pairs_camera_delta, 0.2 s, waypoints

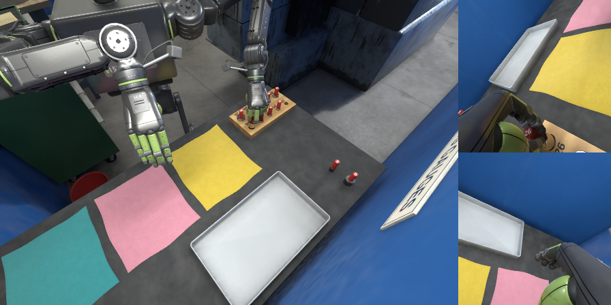R -166 -29 543, 1 56 83, 34 78 -53, 96, tips 15 -12 123, 21 106 124, 4 106 125, -13 107 122, -28 104 102. L 86 -135 845, 1 60 80, -9 -79 60, 5, tips 15 -37 124, 24 -52 125, 5 -61 125, -10 -43 56, -22 -42 51. Base. Camera 705, -1 -56 -83

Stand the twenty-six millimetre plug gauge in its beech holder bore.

R: position x=+0 y=+0 z=+0 | L: position x=-1 y=+1 z=+1 grip=-5 thumb thumb_x=+2 thumb_y=-17 thumb_z=-7 index index_x=-2 index_y=+5 index_z=-2 middle middle_x=+0 middle_y=+13 middle_z=-6 ring ring_x=+0 ring_y=+0 ring_z=-1 little little_x=+0 little_y=+0 little_z=+0 | base forward=+0 left=+0 turn_left=+0.0
